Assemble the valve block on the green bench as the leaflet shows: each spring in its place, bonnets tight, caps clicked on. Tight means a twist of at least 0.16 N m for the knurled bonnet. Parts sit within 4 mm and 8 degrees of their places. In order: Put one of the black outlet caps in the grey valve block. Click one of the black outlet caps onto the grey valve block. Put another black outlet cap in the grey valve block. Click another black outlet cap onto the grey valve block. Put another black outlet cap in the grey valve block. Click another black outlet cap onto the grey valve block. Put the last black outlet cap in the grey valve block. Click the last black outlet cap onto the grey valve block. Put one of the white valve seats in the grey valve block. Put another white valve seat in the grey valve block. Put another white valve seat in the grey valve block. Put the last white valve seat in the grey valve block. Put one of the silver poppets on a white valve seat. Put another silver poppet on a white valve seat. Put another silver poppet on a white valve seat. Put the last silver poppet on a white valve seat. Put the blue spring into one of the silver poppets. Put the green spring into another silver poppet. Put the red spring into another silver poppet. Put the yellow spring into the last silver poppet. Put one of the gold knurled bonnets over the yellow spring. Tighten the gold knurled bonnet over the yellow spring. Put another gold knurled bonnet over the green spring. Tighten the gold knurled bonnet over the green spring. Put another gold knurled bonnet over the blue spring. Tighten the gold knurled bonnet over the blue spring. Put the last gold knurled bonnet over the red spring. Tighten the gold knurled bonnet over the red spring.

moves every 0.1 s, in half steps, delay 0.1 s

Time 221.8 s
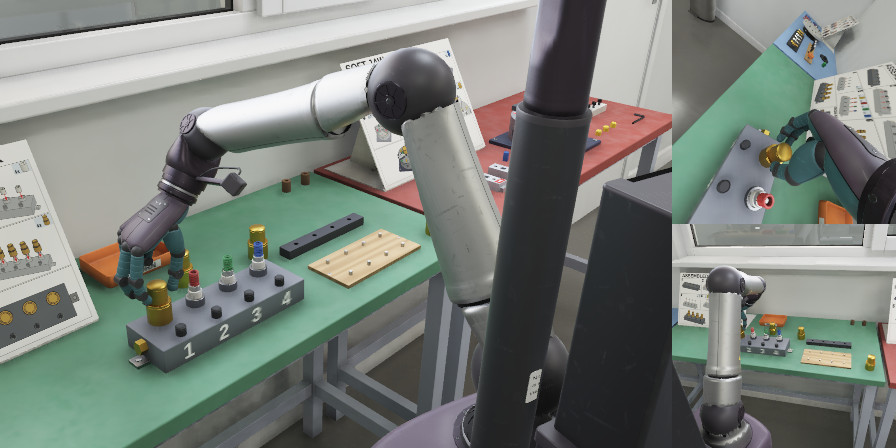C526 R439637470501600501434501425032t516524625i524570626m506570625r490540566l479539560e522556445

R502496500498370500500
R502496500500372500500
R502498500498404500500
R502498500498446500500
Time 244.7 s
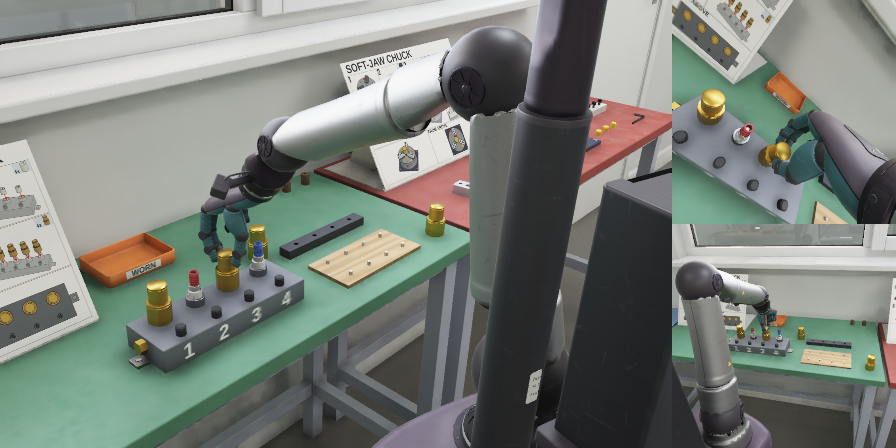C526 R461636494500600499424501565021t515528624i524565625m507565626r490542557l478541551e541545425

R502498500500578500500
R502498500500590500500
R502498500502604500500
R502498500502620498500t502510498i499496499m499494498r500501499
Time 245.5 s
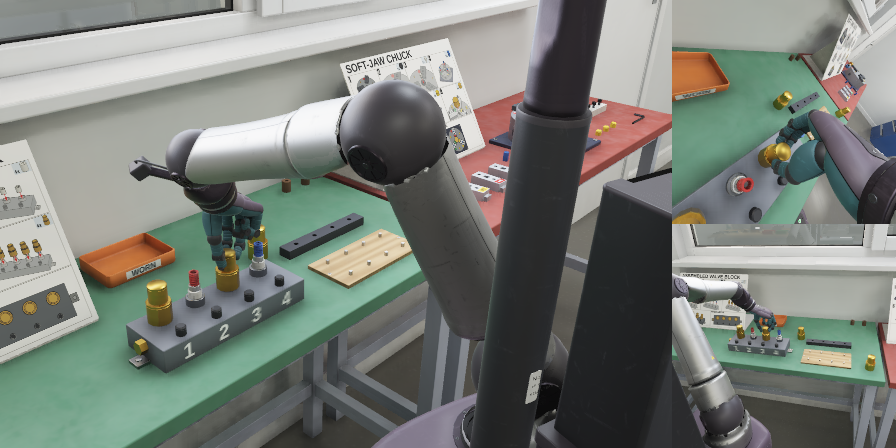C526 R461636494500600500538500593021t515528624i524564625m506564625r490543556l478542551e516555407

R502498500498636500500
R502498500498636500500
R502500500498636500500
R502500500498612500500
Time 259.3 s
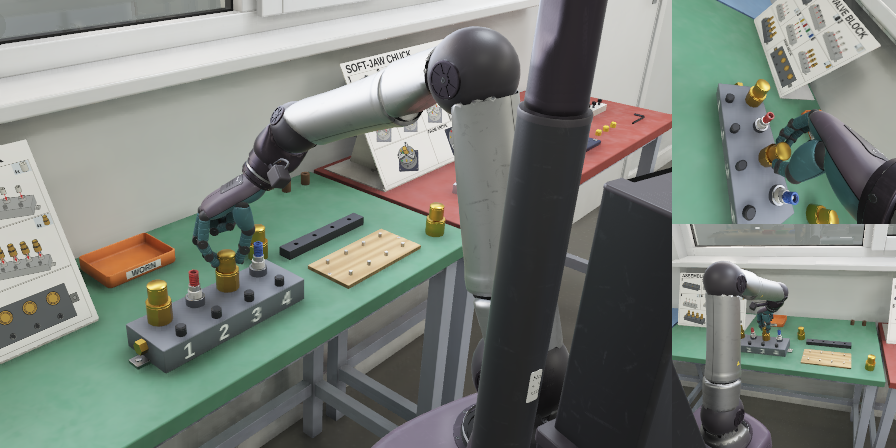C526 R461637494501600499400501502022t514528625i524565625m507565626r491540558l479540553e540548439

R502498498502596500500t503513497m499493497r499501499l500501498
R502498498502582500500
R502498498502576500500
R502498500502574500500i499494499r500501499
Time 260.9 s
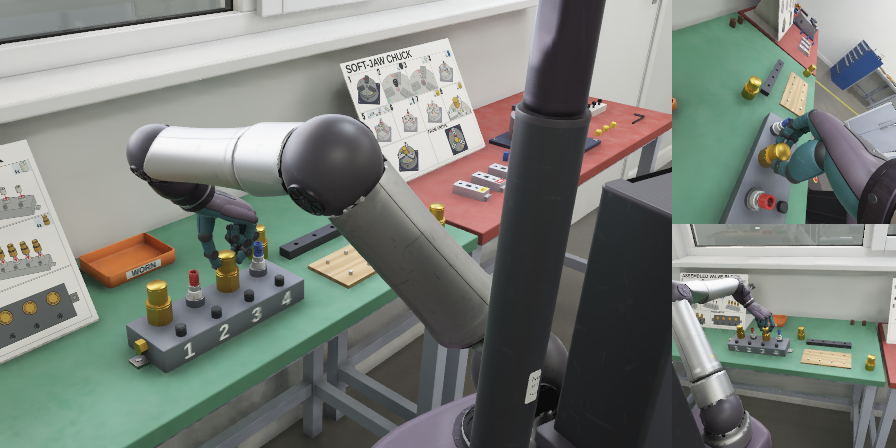C526 R461637494499600501581500558021t515528625i524564625m506564625r490542556l478541551e502564410

R502500500496620500500
R502500500496578498500
hold
R504498500496512500500
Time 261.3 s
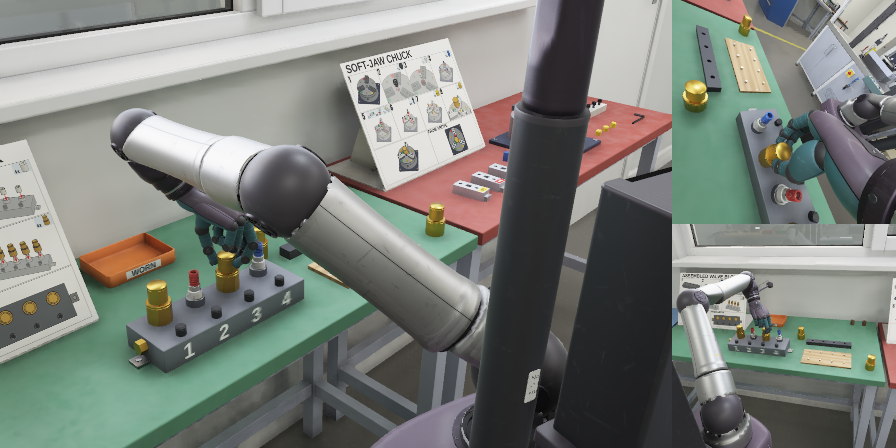C526 R461637494500600501600500499021t514528625i524564625m506564625r490543556l478541551e490577422

hold
hold
R504500500500486500500t503512497m500495499
R504500500500466500500t501505499i500498499m500498499
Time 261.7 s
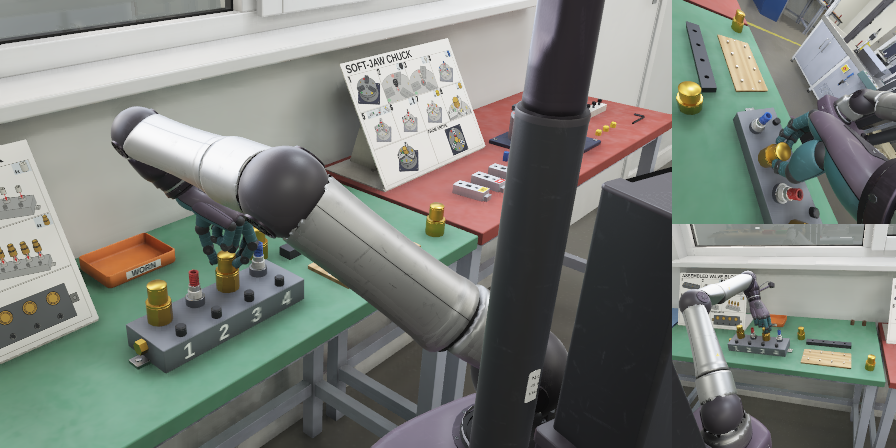C526 R461637494500600500600500497021t514528625i524564625m506564625r490543556l478541551e489578424

R504498500500430500500t500499500i500501500m500501500
R502498500498396500500t499497500i500503500m500503500
R502498498498374500500t499496500i500505500m500505500
R502500496500364500500t499496499i500505500m500505500r500499504l500500502
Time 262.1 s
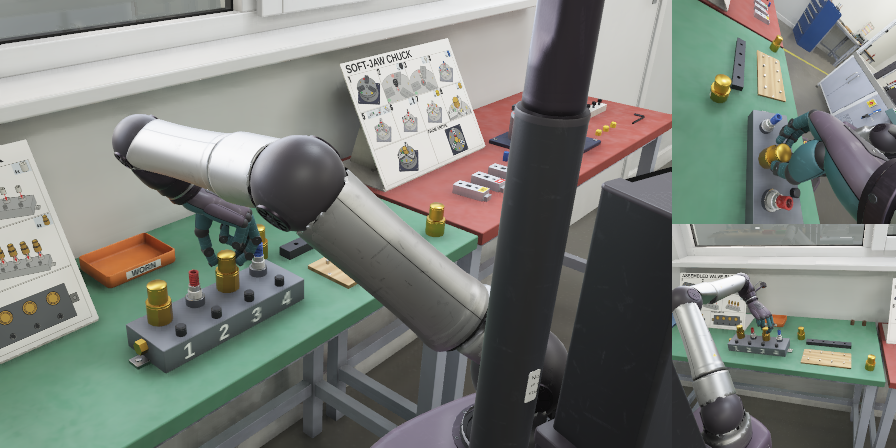C526 R461637494500600500592500539027t515524625i524566625m506566625r490543556l478541551e493572417

R502500498500362500500t500498499r500499503l500499503
R500500498500362500500t501500500m501501500r500498506l501498506
R500500498500362500500r500499504l500499504
R500500496500364500500l500500503
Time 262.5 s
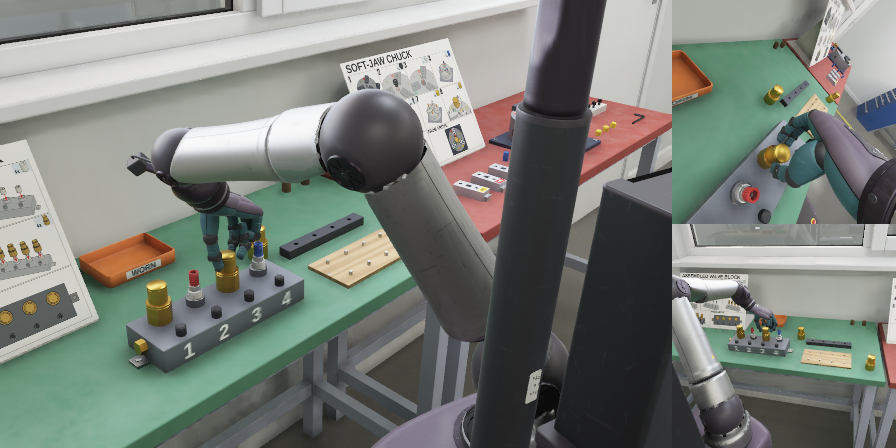C526 R461637494500600499536501593033t515522624i524570625m506570625r490541561l479540555e511557409

R502498496502374502500t500501500r500500502l500500502
R502498496500384502500r500500502
R502498496500396502500r500500502l500500502
R502496498500408502500r500500502
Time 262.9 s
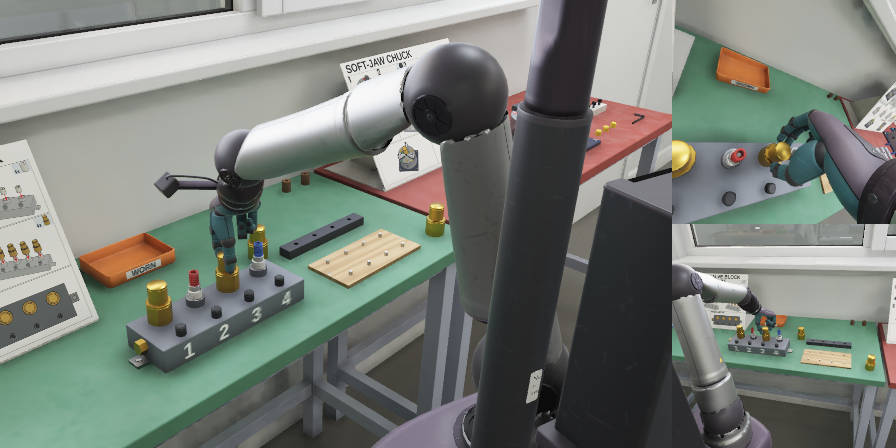C526 R461638494501600499464502593032t515523625i524570625m507570625r490541564l478540558e531547415

R502496500502416504500
R502496502502422504500l501499501
R502496502500422502500
R502496502500420502500
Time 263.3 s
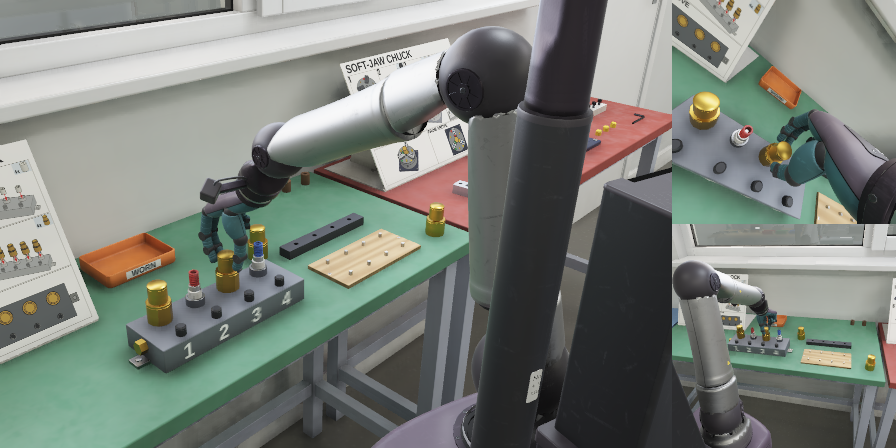C526 R461638494501600500424501565032t515523625i524570625m507570625r490541565l479539560e540545423

R500496500498418502500r500500501
R500496500498408504500e496512558
R500496500498392504500
R500496500498376504500
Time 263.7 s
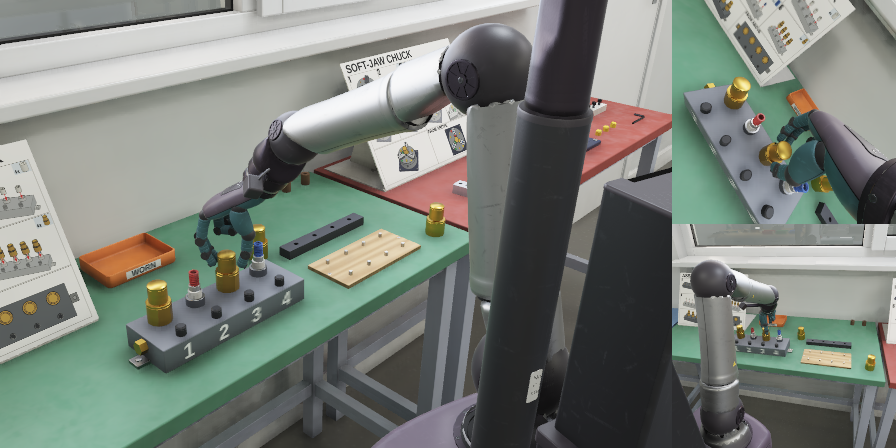C526 R461637494502600500402502520032t515523625i524570625m507570625r490541566l479539560e542546432

R500496500498366504500
R500496500498362502500
R502496500496362502500
R502496500496362500500
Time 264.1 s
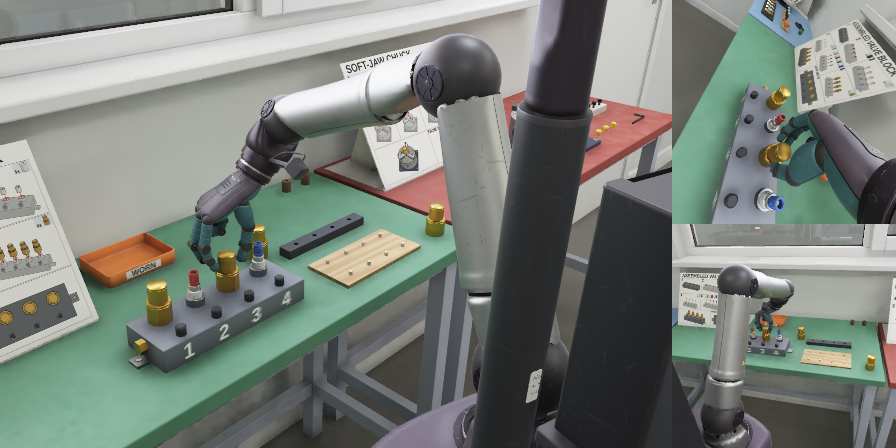C526 R461637494501600502416501445032t515523625i524570625m507570625r490541566l479539560e537552447

R504498500496362500500e430574584
R504498500498382500500
R502498500498426500500
R502498500498466500500
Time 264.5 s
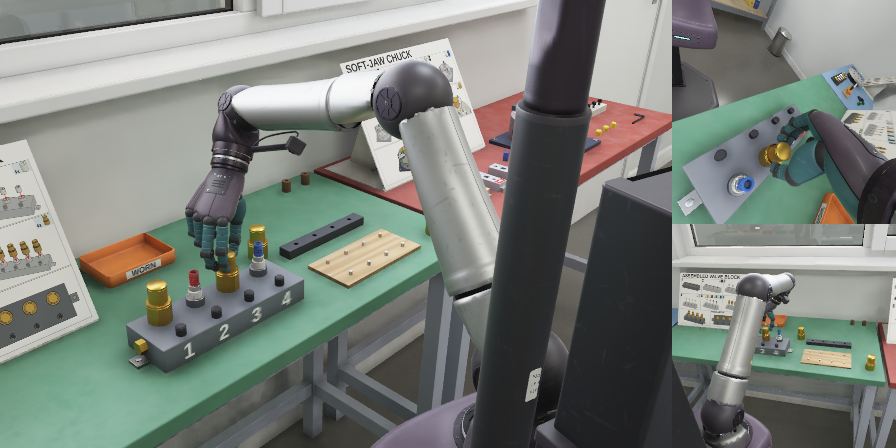C526 R461637494500600501476501403032t515523625i524570625m507570625r490541566l479539560e527563462

hold
hold
hold
hold
R502498498500502500500t500506500i500496500m500495500
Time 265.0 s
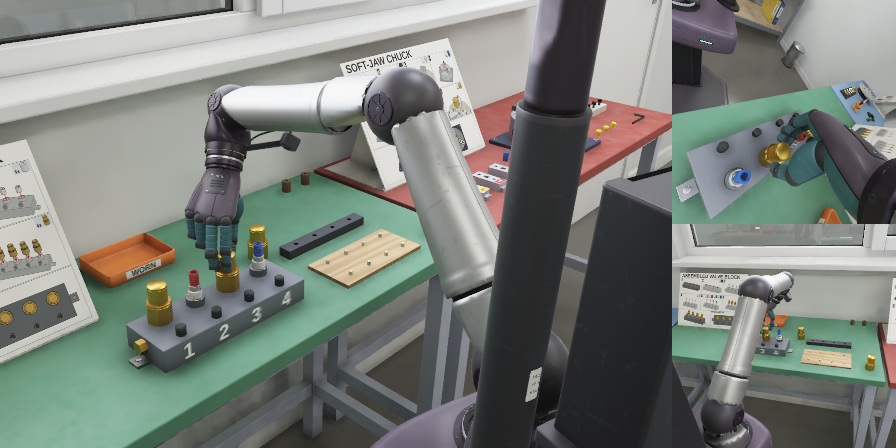C526 R461637494500600500485500401032t515523625i524570625m507570625r490541566l479539560e524566464

Ri500495500
R504498498500506500500t500506500i500495500m500495500
R504498500500512500500t500500499i500495500m500494500
R504498500500524500500i500497500m500499499
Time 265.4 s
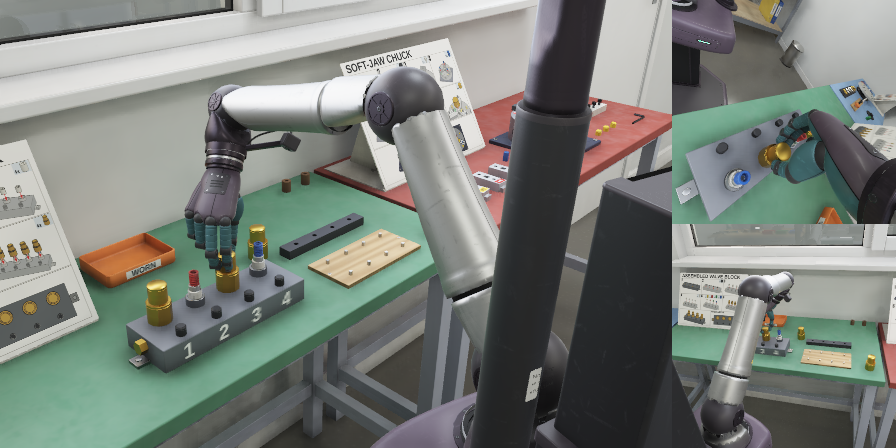C526 R461637494500600500483500402024t515526625i524566625m507565626r490541566l479539560e524565463

R502498500500536500500t501508498i499499499m500498498r500500499l500500499
R502498500500560500500t502513498i499498499m499496498r500500497l500500498
R502498500500580500500t502514497i499496499m499494498l501500497
R502498500500594502500t502510498i500497499m500495498r500500497
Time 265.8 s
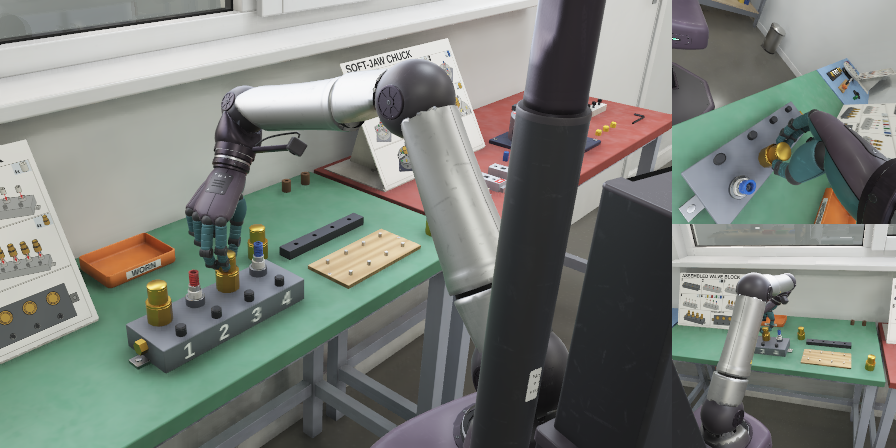C526 R461637494501600500459500409022t514528624i524565625m506565625r490541564l479539559e527562461

R504498498500598502500t502510498i499495499r500500497l501500497
R502498498500600502500t503512497m500494498
R502498498500600500500t503513497i499495499r500500497l500500498
R502498498500600500500l500500498
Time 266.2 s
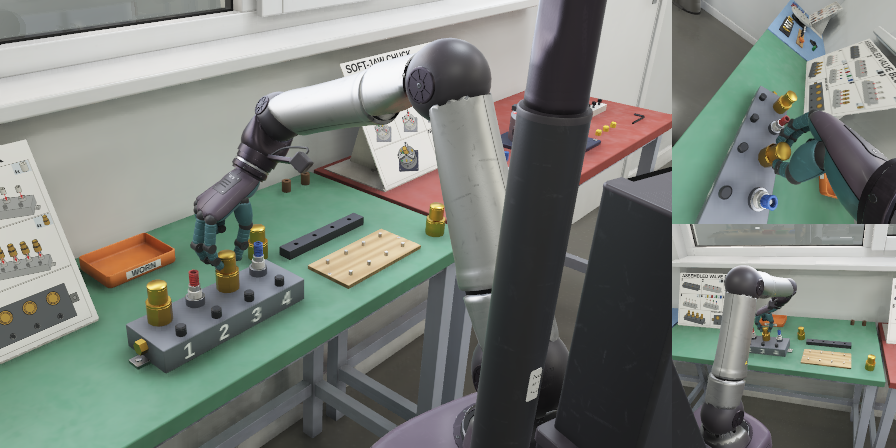C526 R461637494500600500416500446022t514528624i524565625m506565625r491540561l480539555e535554452

R502498498502596500500r499500497l500500498
R502498498502568502500l500501498
hold
Rt504513497r500501498l500501499
